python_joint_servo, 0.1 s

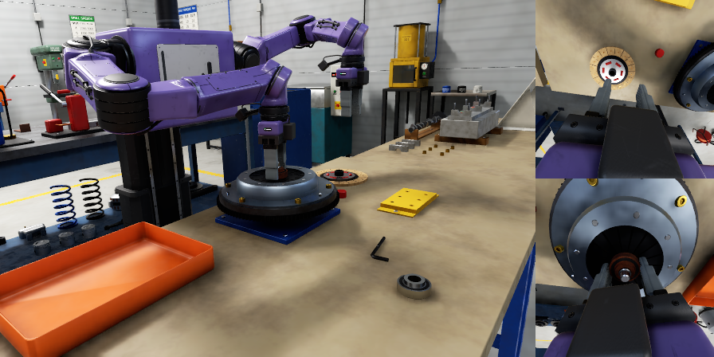R joints 74 21 96 107 -65 -116 101, 402 7 119, -1 0 -100, 37 -93 0, 51. L joints 164 71 18 122 -44 -98 66, 411 345 222, 0 -1 -100, 0 -100 1, 46. Torso joints 787. Base. Camera 983 -679 361, -64 72 -28, 76 65 -5
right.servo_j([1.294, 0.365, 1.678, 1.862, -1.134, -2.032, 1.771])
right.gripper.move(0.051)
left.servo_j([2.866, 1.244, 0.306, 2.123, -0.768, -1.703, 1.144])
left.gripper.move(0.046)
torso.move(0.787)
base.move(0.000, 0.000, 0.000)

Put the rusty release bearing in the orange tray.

right.servo_j([1.262, 0.364, 1.726, 1.875, -1.125, -2.090, 1.471])
right.gripper.move(0.041)
left.servo_j([2.875, 1.249, 0.300, 2.128, -0.769, -1.708, 1.149])
